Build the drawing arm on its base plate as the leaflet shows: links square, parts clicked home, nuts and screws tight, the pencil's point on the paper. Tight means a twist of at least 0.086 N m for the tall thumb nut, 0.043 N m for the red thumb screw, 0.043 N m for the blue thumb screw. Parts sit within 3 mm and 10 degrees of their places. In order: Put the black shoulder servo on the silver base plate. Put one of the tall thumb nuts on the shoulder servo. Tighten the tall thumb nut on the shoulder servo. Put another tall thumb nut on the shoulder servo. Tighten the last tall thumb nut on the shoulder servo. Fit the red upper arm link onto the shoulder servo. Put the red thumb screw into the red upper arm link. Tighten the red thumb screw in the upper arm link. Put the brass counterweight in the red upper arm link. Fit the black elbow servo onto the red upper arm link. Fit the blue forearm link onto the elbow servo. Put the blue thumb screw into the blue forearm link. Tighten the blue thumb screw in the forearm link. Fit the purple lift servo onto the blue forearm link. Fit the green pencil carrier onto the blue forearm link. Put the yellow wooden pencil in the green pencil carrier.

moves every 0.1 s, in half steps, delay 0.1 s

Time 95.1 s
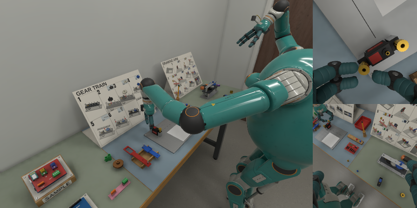C531 R633546499438578496506509599126t500425646i512574647m488574647e715544540 L490633421501600500523500403018t500518629i512483630m488483631e531581359

L500500500500504500500m500505500
Lt500496500i500499500m500505500
L500500500500502500500i500499500m500505500
L500500500500510500500t500497500m500505500
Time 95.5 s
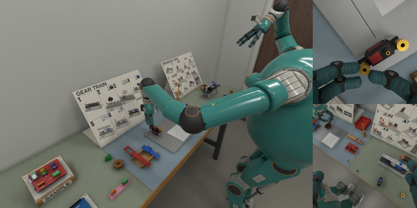C531 R633546499438578496506509599126t500425646i512574647m488574647e715544540 L490633421501600500521500402009t500513629i512485631m488489631e531581359

L500500503502548501500t500502500m500505500
L499502504503588500500t500500499i500501499m500500499
L500502506501606498500t500498498i500504498m500501498
L502500504500608500500t500494497i500506498m500502498
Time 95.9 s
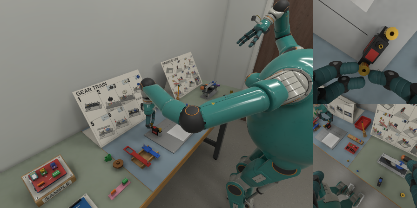C531 R633546499438578496506509599126t500425646i512574647m488574647e715544540 L490633422500600500476500403007t500513629i512484631m488493630e530580359

L503500503500610500500t500494497i500506497m500504498
L505498504500610500500
L506500502501610498500t500495497i500507497m500503499
L507500501501610498500t500494497i500508497
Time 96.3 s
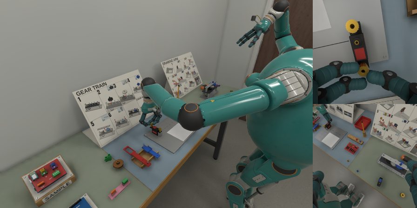C531 R633546499438578496506509599126t500425646i512574647m488574647e715544540 L491633423500600500408500462003t500511629i512485631m488497628e530577360

L507500498500610500500
L507500498500610500500
L507500495501610498500
L507500492501610498500
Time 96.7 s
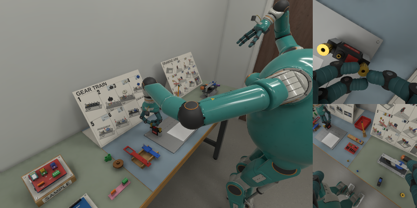C531 R633546499438578496506509599126t500425646i512574647m488574647e716544540 L492633424500600500406500533003t500511629i512485631m488498628e529576359

L505500491500610500500
L504500490500610500500
L502500489500608500500
L499502489500608500500
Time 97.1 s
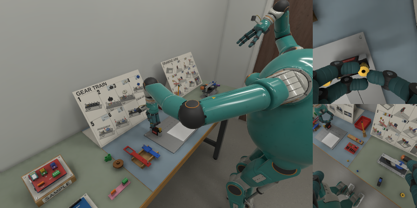C531 R633546499438578496506510599126t500425646i512574647m488574647e716544540 L493633423500600500462500592003t500511629i512485631m488498628e529574358

L498502487500610500500
L495502488500610500500
L494502489500610500500
L492502488500608500500
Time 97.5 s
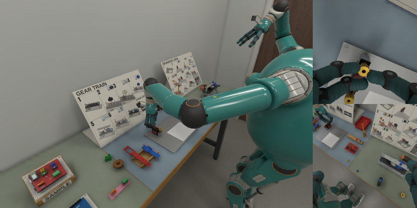C531 R633546499438578496506509599126t500425646i512574647m488574647e715544540 L493633422499600500543500590003t500511629i512486631m488498628e530572356

L491502489500608500500
L489502491500610500500
L490502494501610498500
L488502495500608500500
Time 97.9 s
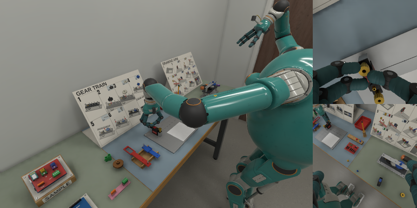C531 R633546499438578496506510599126t500425646i512574647m488574647e715544540 L493633421500600501596500529003t500512629i512486631m488498628e530571355

L487502497500608500500
L489502498500610500500
L489502501500610500500
L490502502500602500500
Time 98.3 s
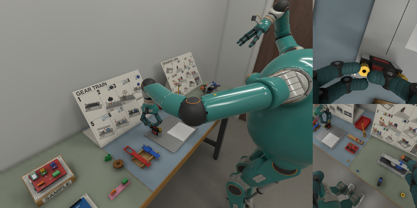C531 R633546499438578496506509599126t500425646i512574647m488574647e715544540 L491633421500600500586500449003t500512629i512486631m488498628e529570356

L492502501500562500500
L494502500500522500500
hold
hold
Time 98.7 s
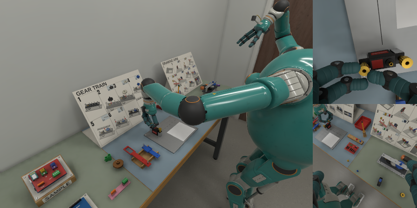C531 R633546499438578496506509599126t500425646i512574647m488574647e715544540 L491633421500600500560500420003t500512629i512486631m488498628e529570357

L497500497500476500500t500494497i500505498
L497500497500450500500t500498499i500502499
L500500497500420500500t500501500i500499500m500499500
L501500496499396502500t500502500i500498500m500498500
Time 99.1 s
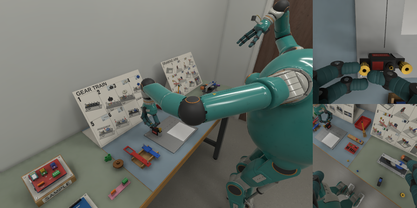C531 R633546499438578496506509599126t500425646i512574647m488574647e715544540 L491633420501600500577499437003t500512630i512486631m488498628e529570357

L504500498499386502500t500504500i500496500m500496500
L504500501499384502500t500505500i500495500m500495500
L506500502500384500500t500506500i500497500m500489502
L506502502500384500500i500500499m500490502
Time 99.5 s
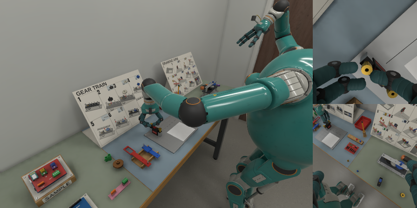C531 R633546499438578496506509599126t500425646i512574647m488574647e715544540 L491633420500600500599500517012t500517630i512482631m488494628e529570356

L506502502499384502500t500501499m500492502
L505500504499384502500t500499500
L503500505500384500500i500501500m500497501
L502500507500384500500
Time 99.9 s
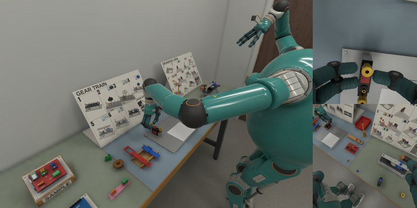C531 R633546499438578496506509599126t500425646i512574647m488574647e715544540 L493633421500600500550500587018t500519629i512482630m488485630e530571356

L500500506497384500500
L500500506497386500500
L498500506499386502500e500514506
L498500506499384502500
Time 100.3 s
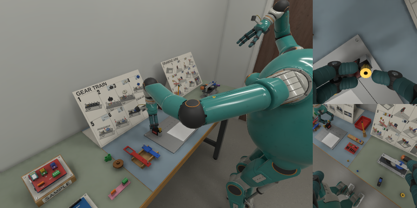C531 R633546499438578496506509599126t500425646i512574647m488574647e715544540 L492633422499600500456500590018t500518630i512483631m488483630e529574357

L497502503500384500500
L495498503500384500500
L496500502499384502500
L493500502499384502500
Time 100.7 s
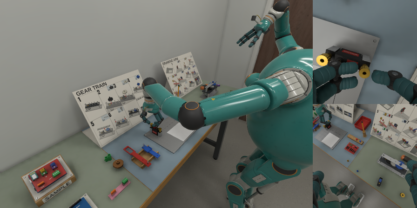C531 R633546499438578496506509599126t500425646i512574647m488574647e715544540 L492633423500600500403500523018t500518630i512483631m488483630e529576359

L494500500500386500500
L496500499500386500500
L494500498497384500500
L495500496497384500500
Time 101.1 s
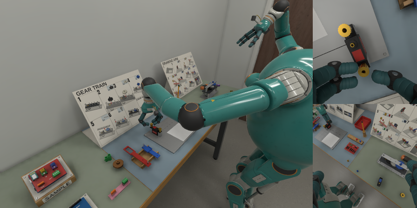C531 R633546499438578496506509599126t500425646i512574647m488574647e715544540 L491633423500600500414500449018t500518630i512483631m488483630e530577359

L497500495500384500500
L497502495500384500500
L498500493499386502500
L500500494499394502500
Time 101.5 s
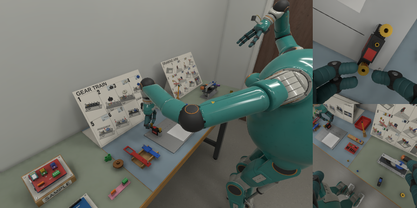C531 R633546499438578496506509599126t500425646i512574647m488574647e715544540 L490633422500600500495500400018t500518630i512483631m488483630e530579359

L500500497500432500500
hold
hold
hold
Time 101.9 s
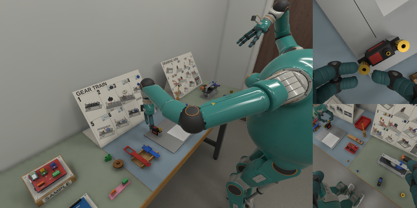C531 R633546499438578496506509599126t500425646i512574647m488574647e715544540 L490633421501600500525500403018t500518630i512483631m488483630e530580359

Lt500495500i500505500m500505500
L500500500500502500500
Lt500495500i500505500m500505500
L500500500500502500500t500496500i500499500m500505500
L500502500500502500500m500505500
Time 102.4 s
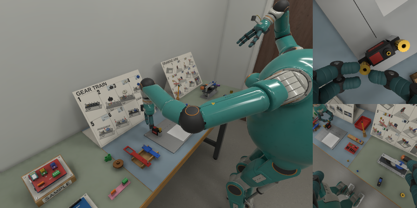C531 R633546499438578496506509599126t500425646i512574647m488574647e715544540 L490633421501600500523500403009t500513630i512485631m488488630e530580359

L500502500500510500500t500502499m500505500
L500500503500548500500m500505500
L500500506500588500500t500500499i500501499m500500499
L502500504500606500500t500496499i500503498m500501499
